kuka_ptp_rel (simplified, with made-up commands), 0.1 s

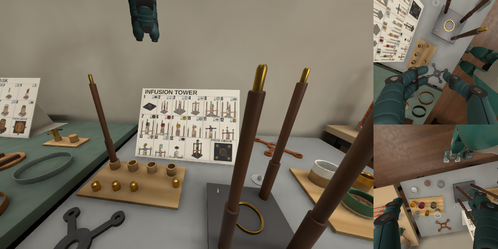R joints 20 124 20 127 -45 92 137, 250 -302 1164, 0 0 -100, 0 100 0, 126, tips 0 -75 146, 12 74 147, -12 74 147. L joints 108 62 -67 111 -67 99 -73, 382 133 1134, 1 -1 -100, -85 -52 -1, 28, tips 0 23 145, 12 -22 146, -12 -23 146. Torso joints 482. Base. Head 15 23. Camera 197 25 1074, 89 24 -39, 27 -96 0

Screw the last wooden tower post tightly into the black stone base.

R: PTP_REL {A1 0.27, A2 -0.08, A3 0.02, A4 0.05, A5 0.04, A6 0.15, A7 0.14}
L: PTP_REL {A1 0.22, A2 1.94, A3 -0.71, A4 -0.19, A5 0.15, A6 -0.03, A7 4.99}
L: GRIP(28.1)
